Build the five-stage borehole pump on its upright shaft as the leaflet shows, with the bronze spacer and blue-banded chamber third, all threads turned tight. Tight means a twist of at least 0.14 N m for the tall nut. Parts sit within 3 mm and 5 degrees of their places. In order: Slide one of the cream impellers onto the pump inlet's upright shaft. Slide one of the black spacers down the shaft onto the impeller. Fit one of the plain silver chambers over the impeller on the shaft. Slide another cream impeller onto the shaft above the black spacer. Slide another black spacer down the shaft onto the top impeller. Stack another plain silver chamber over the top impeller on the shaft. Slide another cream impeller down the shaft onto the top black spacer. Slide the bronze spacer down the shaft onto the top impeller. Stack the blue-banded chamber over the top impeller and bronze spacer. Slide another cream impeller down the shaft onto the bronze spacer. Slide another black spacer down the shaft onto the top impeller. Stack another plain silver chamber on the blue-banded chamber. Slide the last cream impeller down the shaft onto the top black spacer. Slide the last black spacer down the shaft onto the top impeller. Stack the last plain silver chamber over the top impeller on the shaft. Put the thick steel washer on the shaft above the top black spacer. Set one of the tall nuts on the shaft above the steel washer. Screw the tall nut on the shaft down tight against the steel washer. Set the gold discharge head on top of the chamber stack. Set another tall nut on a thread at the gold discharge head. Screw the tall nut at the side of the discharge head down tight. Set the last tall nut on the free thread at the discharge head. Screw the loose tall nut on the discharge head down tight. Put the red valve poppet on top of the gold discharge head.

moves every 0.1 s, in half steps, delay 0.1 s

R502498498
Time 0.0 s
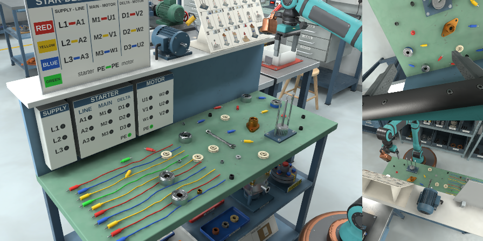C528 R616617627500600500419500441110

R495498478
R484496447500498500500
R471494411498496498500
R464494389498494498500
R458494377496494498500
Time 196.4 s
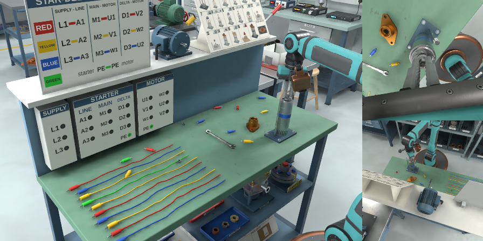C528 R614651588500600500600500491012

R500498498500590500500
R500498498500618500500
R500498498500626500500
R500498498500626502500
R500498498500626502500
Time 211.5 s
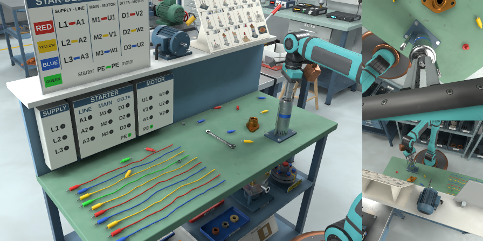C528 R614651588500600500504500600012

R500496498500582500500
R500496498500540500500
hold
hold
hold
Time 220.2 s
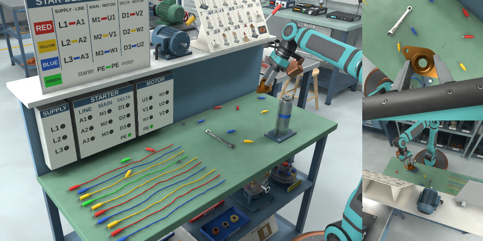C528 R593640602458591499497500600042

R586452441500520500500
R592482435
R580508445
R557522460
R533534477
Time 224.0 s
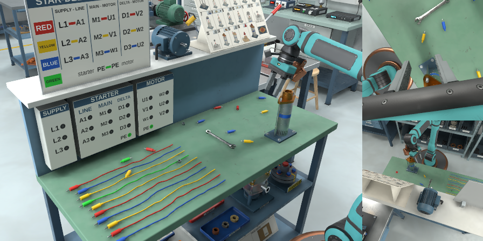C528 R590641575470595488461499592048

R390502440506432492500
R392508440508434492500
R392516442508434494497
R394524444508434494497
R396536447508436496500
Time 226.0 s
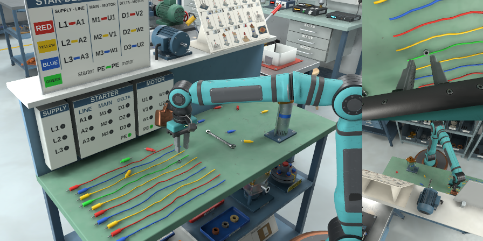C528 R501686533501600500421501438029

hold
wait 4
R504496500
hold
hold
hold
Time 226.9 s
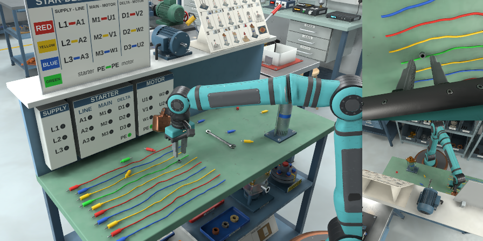C528 R500689533500600500423500436029

R502516500
R502532500
R502538500500498500500
R504532500
R504524500
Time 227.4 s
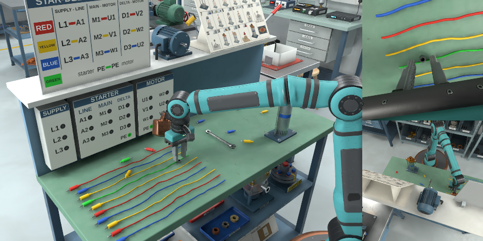C528 R500695533500600500423500436029

R504520500
R502512500
hold
hold
R502496500500500500479
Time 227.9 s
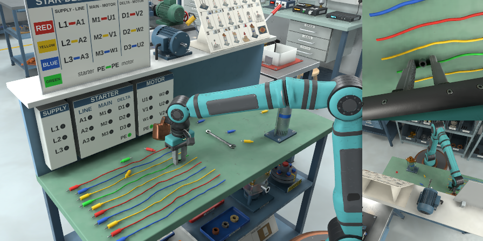C528 R500699533500600500423500436029

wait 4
R502496500500500500495
hold
hold
hold
R530484511500496502504
R557470526500492502500
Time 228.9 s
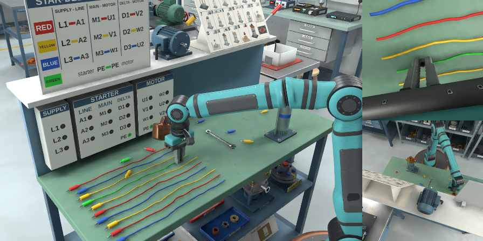C528 R500699533500600500424500436012

R587452541500488502500
R598448547500484500500
R604444551502484498500
R606444552502482498500
R606442552502480498500
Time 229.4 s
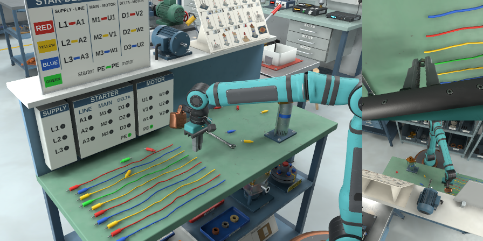C528 R522687544500600500432500427012

R606442554500474498500
R606442554500460498500
R604442553500444500500
R604438553500430500500
R604438553500420500500
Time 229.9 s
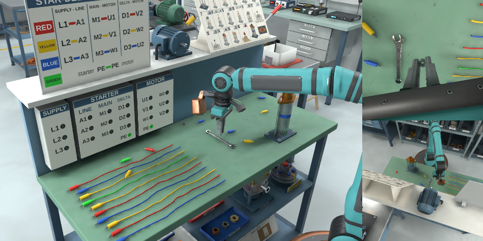C528 R543676555499600500456500410012

R604438553502416498500
R604440553502414498500
R602438553502414498500
R602438555500412498500
R602438553500412498500
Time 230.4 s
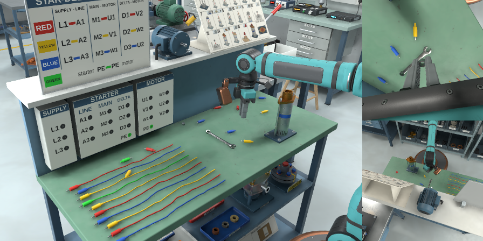C528 R566662567499600500520500402012

R604440553500412498500
R604440553502414498500
R602438553502414498500
R602440553502414498500
R602440553500414498500
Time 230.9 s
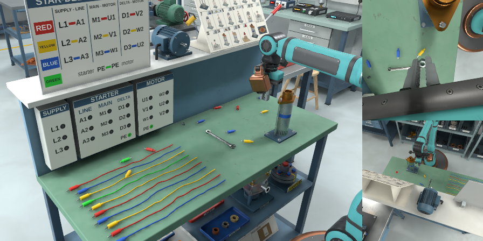C528 R592648580499600500582501443012

R606444552500418498500
R610452548502426496500
R617464542502436496500
R617474536502448498500
R601490529500466498500
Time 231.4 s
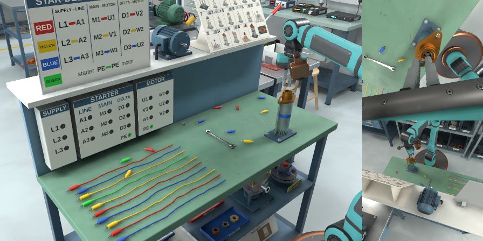C528 R614638589499600500600501492012

R575506524
R535526517500504496500
R504536512502518498500
R486542510502526500500
R482540507500528500500
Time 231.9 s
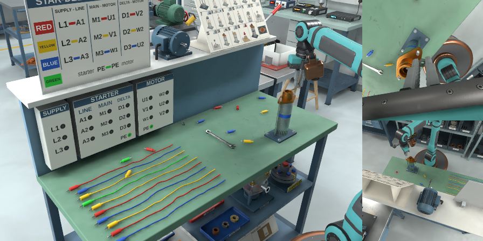C528 R625643594500600500600500494012

R488528506500520500500
hold
hold
hold
hold
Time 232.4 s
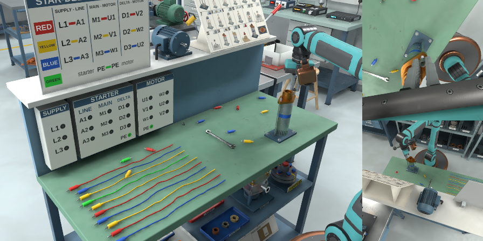C528 R623647595500600500599500485012

hold
hold
R500498496
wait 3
R500500498
R500502498
R500508498
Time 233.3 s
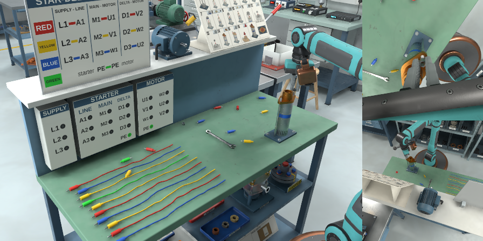C528 R623647595500600500599500485012

R500514498
R500520498
R500520498
R502514498
hold
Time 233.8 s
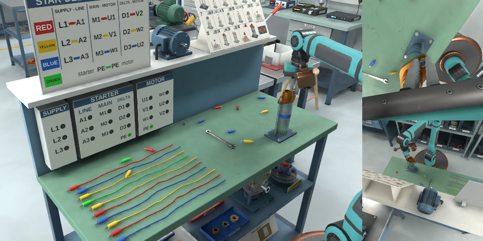C528 R623651595500600500599500485012

hold
R500502498500546500490
R500502498500590500500
R500502498500622502500
R500502498500628502500
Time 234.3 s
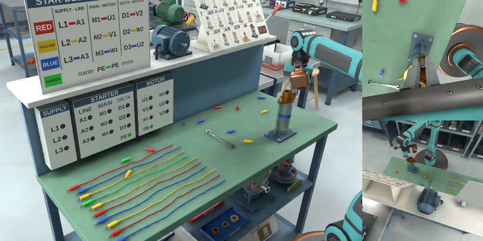C528 R623651595500600500583500444012

R500502498500628502500
R500502498500628502500
R500500498500630500500
R500500498500630500500
R500500498502630500500
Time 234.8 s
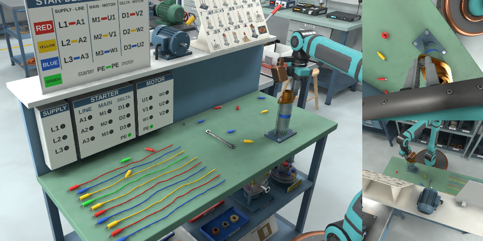C528 R623652595500600500507500400012

R500500498502630500500
R500500498500630500500
R500500498500628500500
R500500498502628500500
R500500498502630500500
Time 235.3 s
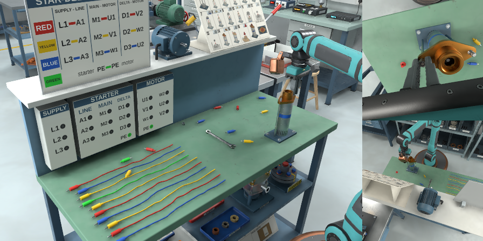C528 R623652595500600500419500441012

R500500498502630500500
R500500498500630500500
R500500498500628500500
R500500498500630500500
R500500498500630500500
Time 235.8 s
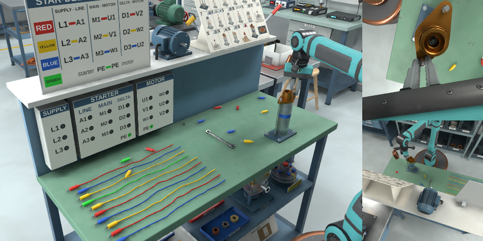C528 R623652595500600500407500537012

R500500498500630500500
R500500498500628500500
R500500498500628500500
R500500498500630500500
R500500498500630500500
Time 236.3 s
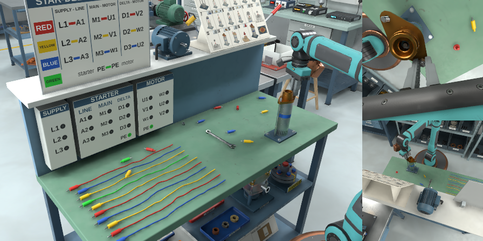C528 R623652595500600500483500598012

R500500498500630500500
R500500498500622500500
R500500498500584500500
R500500498500542500500
hold
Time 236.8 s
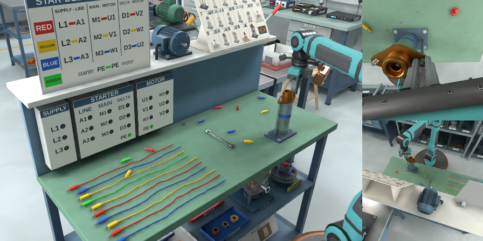C528 R623652595500600500563500578012

hold
hold
R500500498500498500510
R500500498500490500508
R500498498500454500500
R500496498500412500500
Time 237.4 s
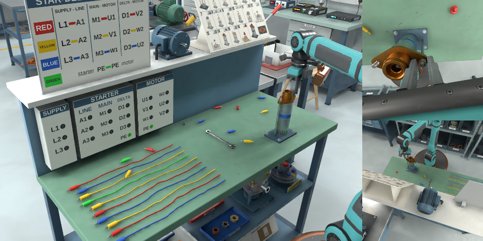C528 R623652595500600500564500577020

R500496498500384500500
R500498498500374500500
R500498498500372500500
R502498498502372500500
R502498498502374500500
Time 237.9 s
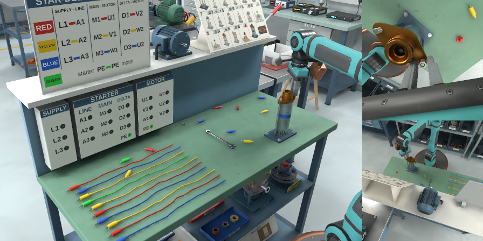C528 R623652595500600500486500599020

R502498498500374500500
R500498498500374500500
R500498498500372500500
R500498498500372502500
R502498498500372500500
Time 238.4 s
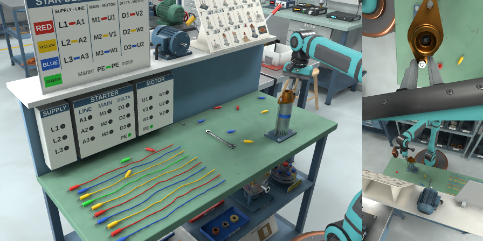C528 R623652595500600500409500541020

R502498498500374500500
R502498498500374500500
R500498498500374502500
R500498498500372502500
R500498498500372500500
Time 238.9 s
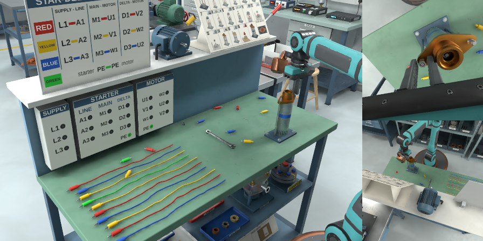C528 R623652595500600500416500445020

R502498498500374500500
R502498498500374500500
R502498498500374500500
R500498498500372500500
R500498498500372500500
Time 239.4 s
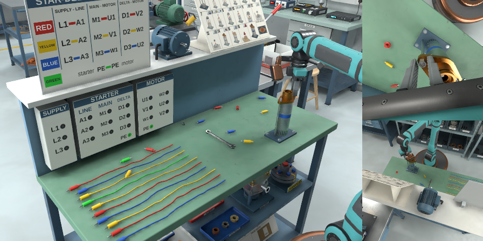C528 R623652595500600500511500401020

R500498500500372500500
R500498498500374500500
R500498498500374500500
R502498498500380498500
R502496498500418498500
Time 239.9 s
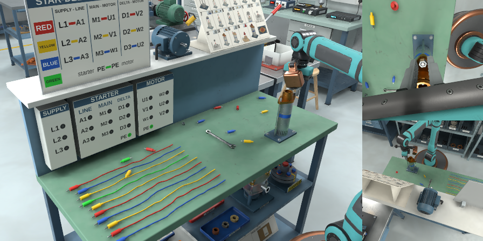C528 R623652595499600501585501448020

R502496498500460498488
R500496498
R500498498500508500500
R500498498500548500500
R500498498500590502500
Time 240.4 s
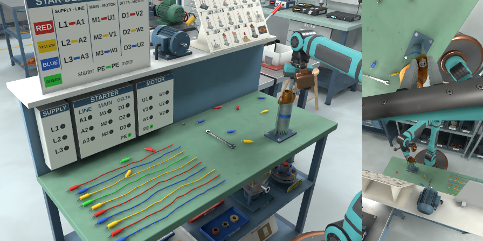C528 R623652595500600500598500481020

R502498498500618502500
R500498498500624502500
R500498498500626500500
R500498498500626500500
R500496498500628500500
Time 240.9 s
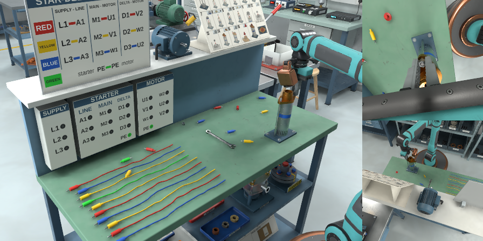C528 R623652595500600500551500414012

R500496498500628502500
R500496498502628500500
R500496498502626500500
R500496498502626500500
R500496498502626500500
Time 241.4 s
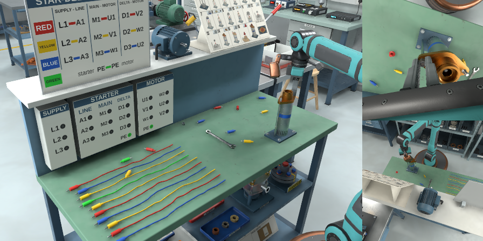C528 R623652595500600500455500411012

R500496498502628500500
R500496498500628500500
R500496498500626500500
R500496498502626500500
R500496498502626500500
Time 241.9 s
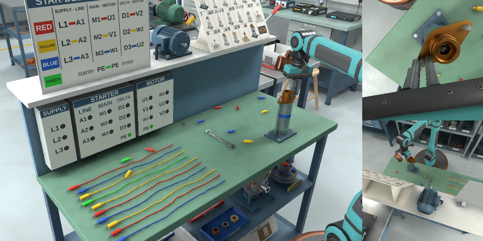C528 R623652595500600500400500491012

R500496498500628500500
R500496498500628500500
R500496498500628500500
R500496498500626500500
R500496498500626500500
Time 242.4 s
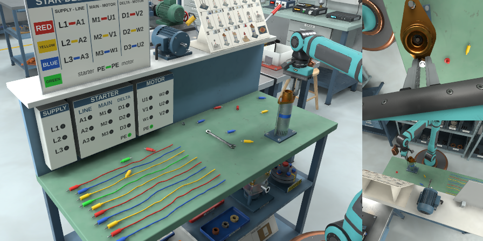C528 R623652595500600500439500579012

R500496498500626500500
R500496498500628500500
R500496498500628500500
R500496498500620500500
R500496498500582500500
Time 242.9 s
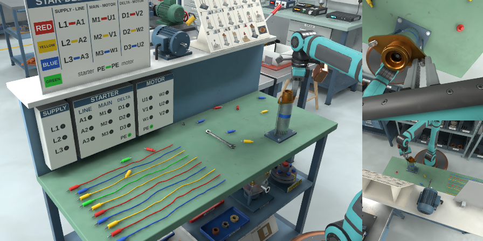C528 R623652595500600500534500594012

hold
R500496498500510500500
hold
hold
R500496498500498500510
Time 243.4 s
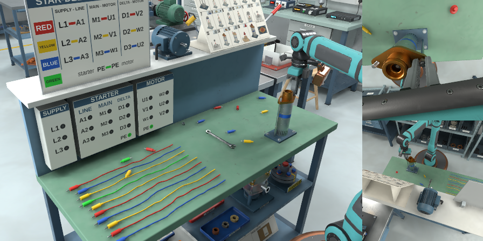C528 R623652595500600500565500576012

R500496498500490500508
R500496498500454500500
R500498498500412500500
R500498498500384500500
R500498498502374500500
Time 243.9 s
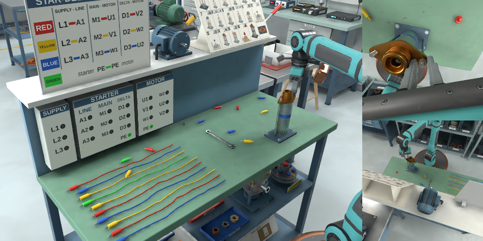C528 R623652595500600500535500594020

R502498498502372500500
R502498498502372500500
R502498498500374500500
R500498498500374500500
R500498498500374500500
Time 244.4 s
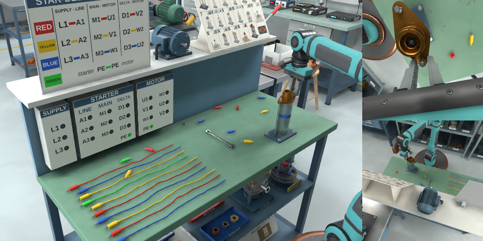C528 R623652595500600500440500580020

R500498498500372500500
R502498498500372500500
R502498498500372500500
R502496498502374502500
R500496498500374502500
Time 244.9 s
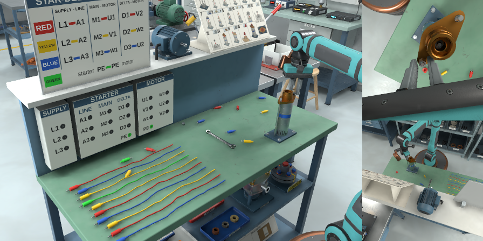C528 R623652595501600500400501492020

R500498498500374500500
R500498498500372500500
R502498498500372500500
R502498498500374500500
R500498498500374500500
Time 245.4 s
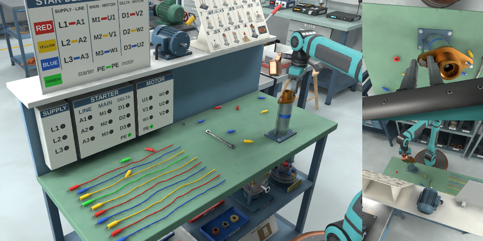C528 R623652595500600500453500411020

R500498498500374500500
R500498498500372500500
R502498498500372500500
R502498498500374500500
R502498498500374500500
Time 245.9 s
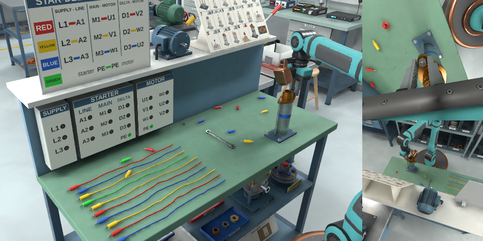C528 R623652595500600501550501413020

R500498498500374500500
R500498500500380498500
R500498500500418498500
R500498498500460498487
hold
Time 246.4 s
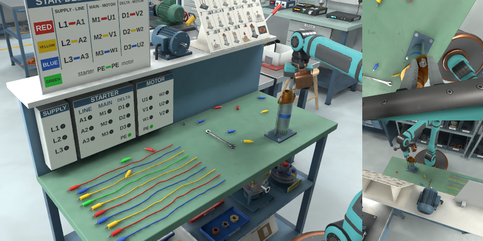C528 R623652595500600500598500481013

R500498498500508500500
R500498498500548500500
R500498498500590502500
R500498498500618502500
R500498498500626502500
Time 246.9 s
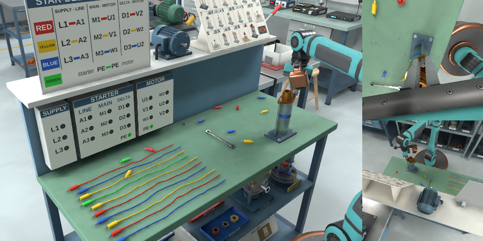C528 R623652595500600500586500449012

R500498498500626502500
R500498498500626502500
R500498498500626500500
R500498498500626500500
R500498498502628500500
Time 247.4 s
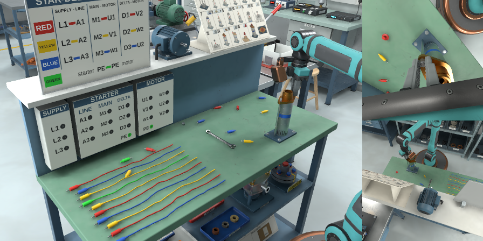C528 R623652595500600500503500400012

R500498498502628500500
R500498498502628500500
R500498498502626500500
R500498498502626500500
R500498500502626500500
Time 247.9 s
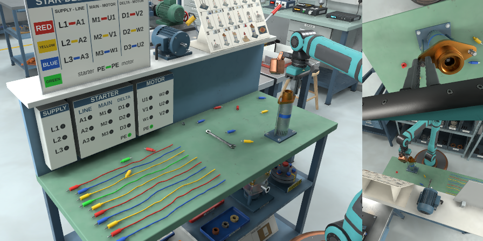C528 R623652595500600500417500444012

R500496500502628500500
R500496500502628500500
R500496500502628500500
R500496500502626500500
R500496500500626500500
